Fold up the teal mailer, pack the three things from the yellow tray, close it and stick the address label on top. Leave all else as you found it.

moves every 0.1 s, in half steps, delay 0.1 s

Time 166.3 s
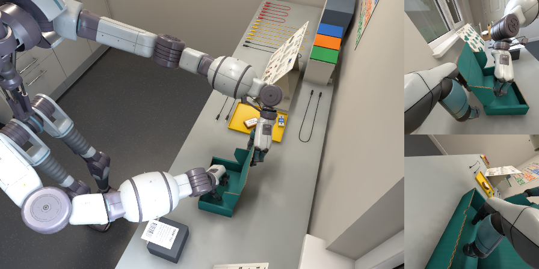C553 R512770385532594487540499592038t519517653i521598654m508554593e388688329 L541740406477597495497504600030t522477653i522407654m509446593e462678490

hold
Rt504502501i501501501
Rt504503501
Rt505503501i501501501 L510500497
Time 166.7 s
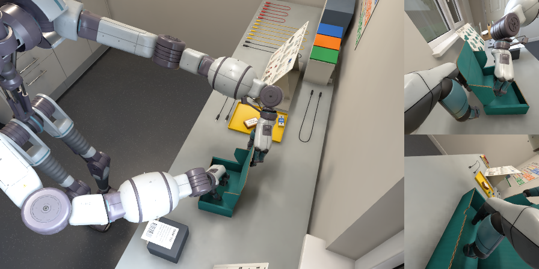C553 R512770386532594487540499592039t519517653i521598654m508554593e388688329 L541741406477597496497504600030t522477653i522407654m509446593e462678490

Ri501502501 L512498496
hold
R499538496t506503501
Rt506503500
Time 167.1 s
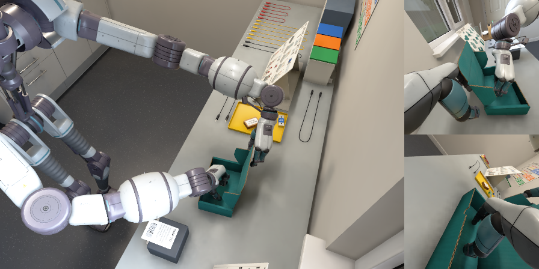C553 R512770385532594487540499592038t519517653i521598655m508554593e388688329 L542740406477597495497504600030t522477653i522407654m509446593e462677489

hold
Rt507503500
L503502498501494502500
L495502497501482504500
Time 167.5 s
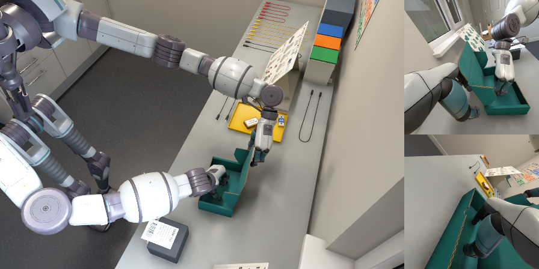C553 R512770385532594488539499592038t520517653i521598655m508554593e388688329 L542740406477597495497504600030t522477653i522407654m509446593e462677489

Rt508504500i502502500 L488504497502474506500
L486506498502472509500
L489504496500472513500t499497500i500503500e496514552
Rt508504501 L495506494498472517500t500496500
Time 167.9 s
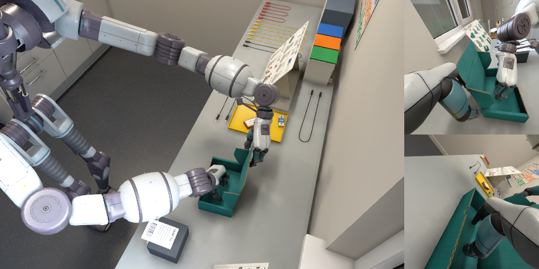C553 R512770385532594487539499592038t520517653i521598654m508554593e388688329 L539740406475596493482502598030t522477653i522407654m509446593e461682500

L502506496499472521500t500499500i500501500
Ri502502501 L503504498499472524500t500499500i500501500
R498538497501500504500t509504501i502502501 L505504496499472524500
L503504498499472521500
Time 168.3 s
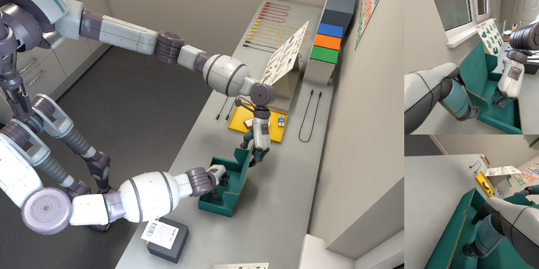C553 R512770385532594487539500592038t520517653i521598654m508554593e388688329 L537740405464592487463498593026t521474653i522409654m509446593e461683504

Rt509504500 L503506498498472520500t500498500i500502500
L503506498495472517500t500501500i500504500
L503508495494474515500t500501500i500504500
L503504495494474512500i500504500
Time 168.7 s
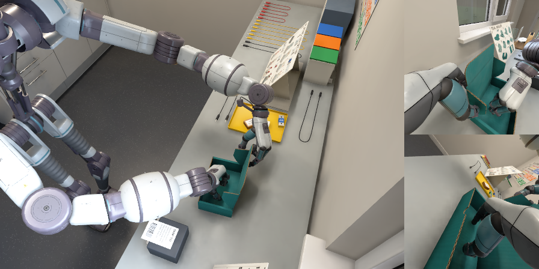C553 R512770385531594487539500592038t521517653i521598655m508554593e388688329 L536740404455586477446494584024t521473653i522412655m509446593e460686508

L502506496494472512500t501498500i500501500
Rt509504500 L502506496493472513500t501493499i500504499m500500498e490510539
L502506496493472513500t501488498i501509498m500501496
L503506495494472512500t502486498i502511498
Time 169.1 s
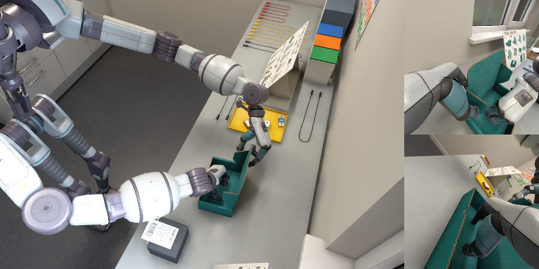C553 R512770385531594487539500592038t521517653i521598655m508554593e388688329 L535740403453581465431492572022t521473653i523415654m509446592e458688514

L502508493493472511500t502493499i501505499m500500496
L506506495492472509500t501495499i500503499m500500496
Rt510505500 L505506496492472506500t501496499i500503499m500500496
L505508496492472506500m500500496
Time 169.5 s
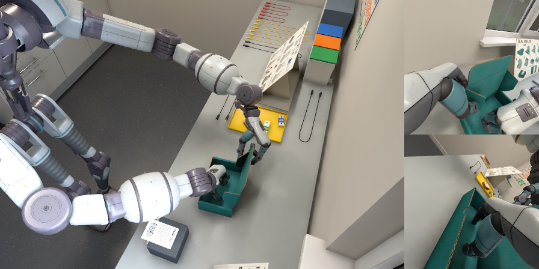C553 R512770385531594487539500592038t521517653i521598655m508554593e388688329 L535740401456576452419489558008t521464652i524423653m509446587e456691521

L505506493491472505500t501494499i501505499m500500496
L505508493491470505500t501498501i500500501m500500496
L506508495492470506500t501498500i500501500m500499497
L505508493492472506500t501497500i500502500
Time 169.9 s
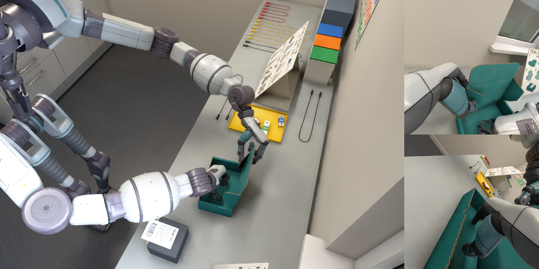C553 R512770385531594487539500592038t521517653i521598655m508554593e388688329 L536740400466571438409489539004t521461652i524426653m509446581e452693529

L505508493494478505500t501498500i500501500m500498498
Lt501497499i500502500
Lt500499500i500501500m500499500
L504506499t500501500i500499500m500501501
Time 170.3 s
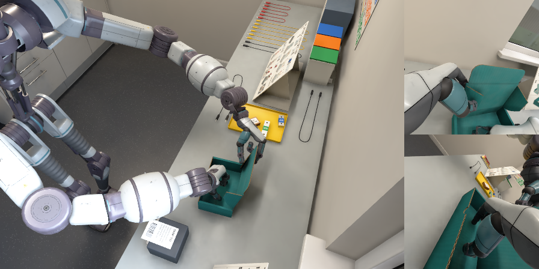C553 R512770385532594487539500592038t521518653i521598655m508554593e388688329 L536740399472568432405488528004t521460652i524427653m509444579e451694531

Rt510505500 L503506500
L504506502500502500500t500502500i500498500
L504506502e501494504
L504506502
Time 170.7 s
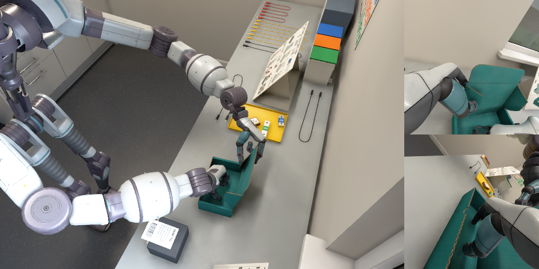C553 R512770385532594487539500592038t521518653i521599655m508554593e388688329 L536740400471568432405488528006t521462652i524425653m509445580e451694531

L504504512502504499500t500502500i499498500
L509506531505510493500t501507500i499493500m500501503
L517502550507516489500t501512501i498487501m500500507
Ri501501501 L523500564509520485500t501512501i498487501m500500507
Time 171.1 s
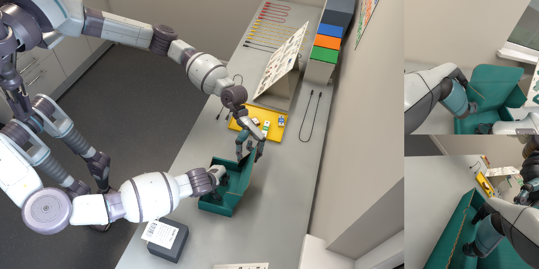C553 R512770385531594487539500592038t521518653i522599655m508554593e388688329 L536740403471569434406490532012t521466652i524421653m509446580e451693533

Rt509505500 L522500569510524484500t500506501i499493501m499500508
L523500574510524484500t500501501m499500506
L519500556508518488500t500499500m500500504
L512502528m500500502
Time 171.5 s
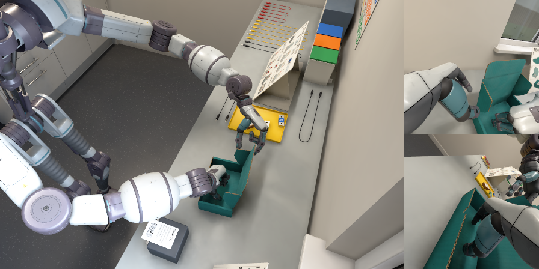C553 R512770385532594488539499592038t521518653i521598655m508554593e388688329 L539739419470578445412499547028t521476653i522409654m508446591e450690540

hold
hold
Lm500499501
Rt508506500
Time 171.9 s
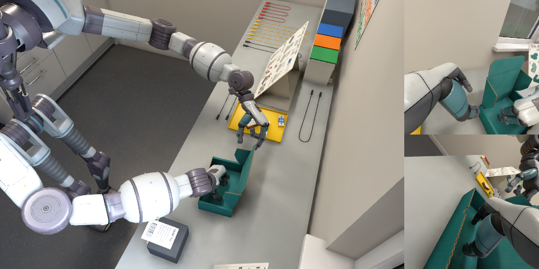C553 R512770385532594488539499592038t521518653i521598655m508554593e388688329 L540738421470579446413499548027t522475653i522409654m509446592e450690541

hold
L504508499
Ri501501500 L506512501
L506512501
hold
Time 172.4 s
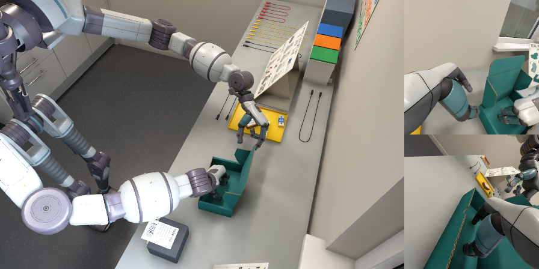C553 R512770385532594487539499592038t521518653i521598655m508554593e388688329 L540739421470579446412499548027t522475653i522409654m509445593e450690541

Ri502501500
L504508499
Le504494502
Rt508506501
Rt507506501
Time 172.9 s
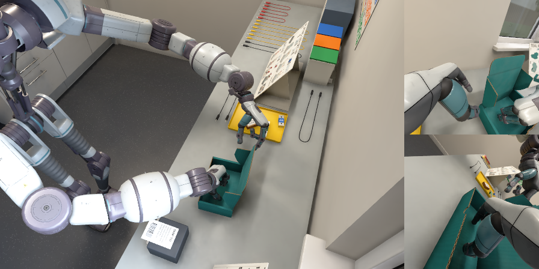C553 R512770385531594487539500592038t521518653i521599654m508554593e388688329 L540740421469579446412499548027t522475653i522409654m509445593e450690541

R493524498 L503506510504498502500t500504500i500496500
R483492495e488486479 L502508537516488500500t500507500i500493500
R474456493t507505500i502499501e479468461 L500506564524478498500t500510500i499490500
R468424492e474456452 L496500578529474498500t500511500i499490500
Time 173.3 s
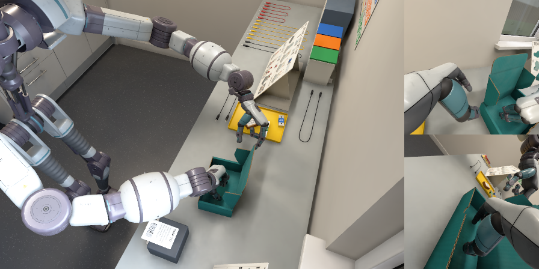C553 R511770385530594486539501592036t522521654i522600654m508554593e388687327 L540741424471581449411497545032t521478653i522406654m509445593e450688544

R460410491504502499500t497497499i499499500e467456449 L492500580529474498500t500511500i500489500
R448424486506502501500t495495500 L491508579530474499500t500511500i500489500
R443438474508504501500t495495500 L494512576530474499500t500509500i500491500
R437448469510504500500t497497500i499500500 L497512577530474499500
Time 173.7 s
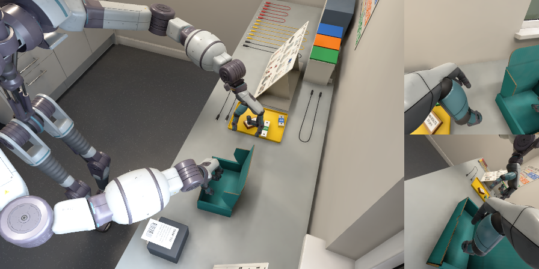C553 R503753383531594488540499592035t524521653i522598655m508554593e381678317 L539740441481590460404492527053t521492653i521391655m509445593e448679556

R430456464511506501500t499504500i500497500 L496512578530474499500
R425460460511508501500t500508500i500494500e421480443 L496510578530474499500
R422468457512512503500t500511500i501491500e416480447 L494510576531476501500
R420478454511514504500t500505500i500495500e414482451 L496512578531476501500
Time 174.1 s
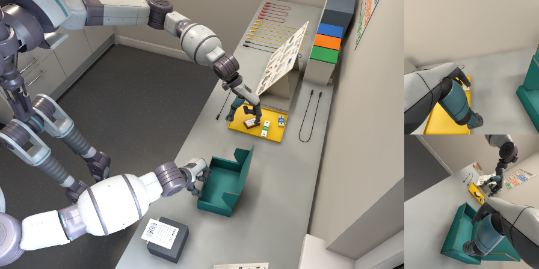C553 R490743376531595492544493590032t522522654i522596655m508554593e367674305 L539742457488596475401490506061t521497653i521387655m509445593e446676562

R420488448509516505500t499504500i500494500e414484456 L496512575531474501500
R422492447508518507500t500500499i500498500 L496514575533474499500
R421490446509518508500t500505499i500494499m500500499 L497514577533474499500
R420488448509518508500t500502500i500497500m500501500 L497512577530474499500
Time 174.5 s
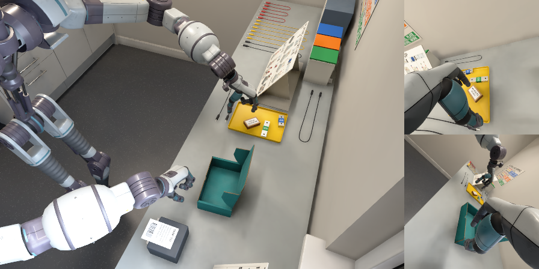C553 R474738366528596495554489584022t521529654i522589655m508554593e349670295 L539743473492599494401491486061t521497653i521387655m509445593e445673564

R422488447509518508500t500503499i500496499 L496512578531474501500e505494496
R420490448508518507500t500499500i500501500m500500501 L496512578531474501500e508494494
R433492454507514505500i500500501 L498512565528478500500e508496491
R462498474505508503500i500501501 L499510537
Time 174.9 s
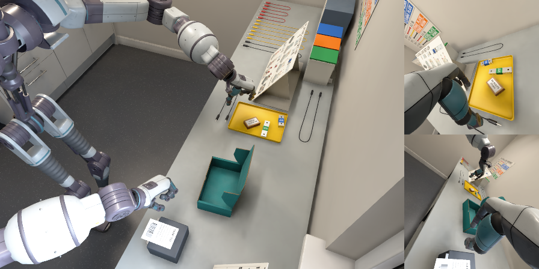C553 R458735356524597497564487575018t522532653i523585654m508554593e331666289 L538744490493599512406497467061t521497653i521387655m509445593e445672565

L500504510508496501500
R501504502
hold
hold
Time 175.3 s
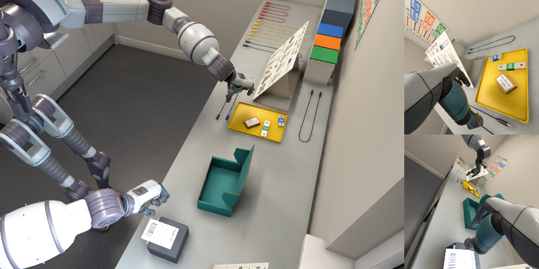C553 R453735352522597498567486573019t521530653i523586655m508554593e325665287 L538745495492598519408500461061t521497653i521387655m509445593e446672564

hold
hold
R497500502 L496500501
R495498504 L494500502
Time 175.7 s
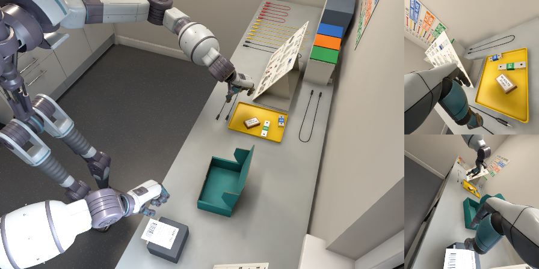C553 R453735352522597498567486573019t521530653i523586655m508554593e325665287 L538745495492598519408500461061t521497653i521387655m509445593e446672564

R494496502
L497500500
hold
hold
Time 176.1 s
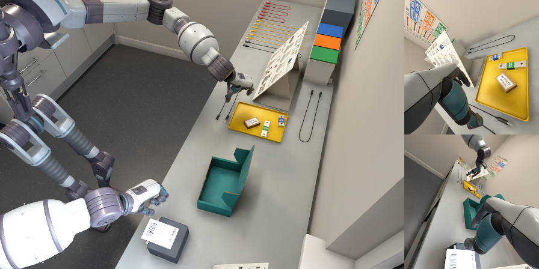C553 R452734353522597498567486573019t521530653i523586655m508554593e324664287 L537745495492598519408500461061t521497653i521387655m509445593e446671565

hold
B501499500
B510496500
B525490499
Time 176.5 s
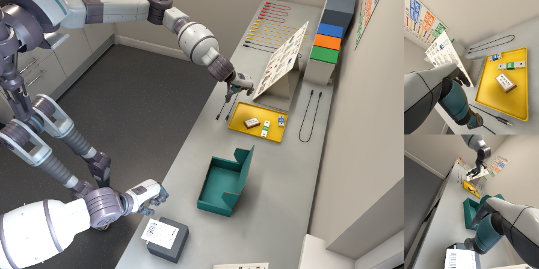C553 R452734353522597498567486573019t521530653i523586655m508554593e324664287 L537745495492598519408500461061t521497653i521387655m509445593e446671564

B538485498
B543483497
B538485498
B524490498
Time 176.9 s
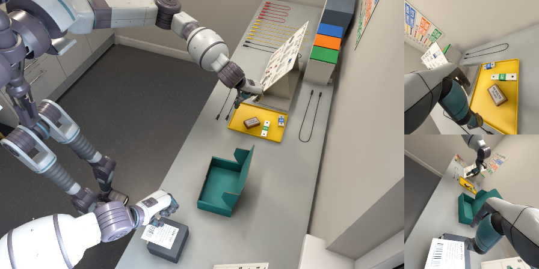C553 R463735340522598498568486572019t521530653i523586655m508554593e333664278 L549746482492598519407500462061t521497653i521387655m509445593e456671555

hold
hold
hold
hold
